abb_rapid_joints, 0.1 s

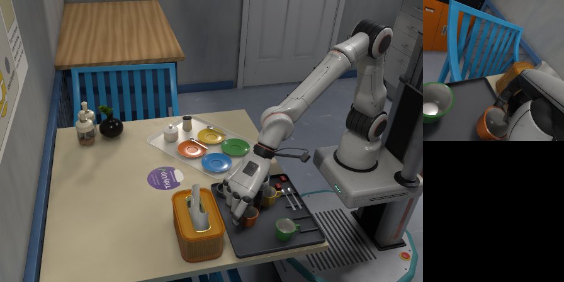R joints -22 12 109 15 27 -37, 608 278 786, 1 1 -100, 82 58 1, 40, tips 21 24 170, 22 109 171, 9 62 105, -14 57 94, -30 56 84. Torso joints 299. Base. Camera 951 1082 1655, -22 -79 -57, -97 25 3
MoveAbsJ [-22.0,12.3,109.2,14.6,26.6,-37.0], vmax, fine, tool0;
g_MoveTo 39.7;
Set_thumb [21.0,24.4,169.9];
Set_index [21.6,109.0,171.5];
Set_middle [9.1,61.8,105.4];
Set_ring [-14.3,57.2,93.9];
Set_little [-30.4,55.6,84.2];
Set_torso [299.2];
Set_base [0.0,0.0,0.0];

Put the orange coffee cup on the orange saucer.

g_MoveTo 33.3;
Set_thumb [22.1,28.8,160.4];
Set_index [22.2,103.8,161.6];
Set_middle [9.1,61.8,105.5];
Set_ring [-14.4,57.2,94.0];
Set_little [-30.7,55.9,83.8];
